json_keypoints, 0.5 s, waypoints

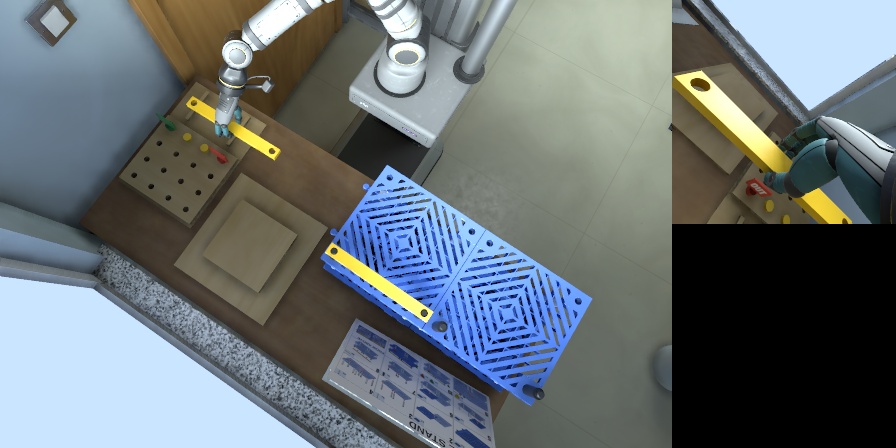R 479 -253 248, 0 0 -100, 100 0 0, 23, tips 13 22 104, 18 57 105, 3 58 105. Base. Camera 732 237 1264, -18 -13 -98, -56 83 -1
{"arm": {"points": [478.8, -252.5, 367.9, 458.0, -252.8, 247.8, 500.7, -252.8, 248.0], "thumb": [12.7, 21.9, 104.2], "index": [18.4, 56.7, 105.0], "middle": [3.4, 57.6, 105.0]}, "base": [0.0, 0.0, 0.000]}

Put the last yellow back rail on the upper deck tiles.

{"arm": {"points": [498.1, -141.1, 437.1, 484.6, -141.4, 317.0, 512.7, -141.4, 317.2], "thumb": [14.8, 42.8, 97.3], "index": [17.7, 44.0, 101.1], "middle": [3.4, 50.6, 103.0]}}
